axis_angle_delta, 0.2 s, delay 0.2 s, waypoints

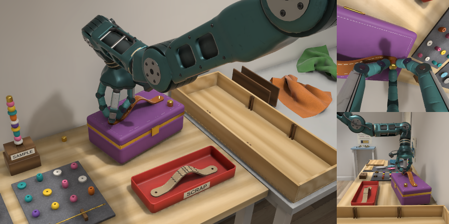R 588 -134 119, 7 18 -98, 32 93 20, 15, tips 0 -16 153, 14 8 153, -13 8 153. Base. Camera -95 508 754, 51 -66 -56, -78 -63 3

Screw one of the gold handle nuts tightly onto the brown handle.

position: 0.1 0.0 0.0; rotation: 0.00 0.01 -1.00 56.5; gripper: 1.1; thumb: 0.0 0.1 -0.1; index: -0.3 -0.2 -0.1; middle: 0.1 -0.1 -0.1
base: 0.0 0.0 0.0
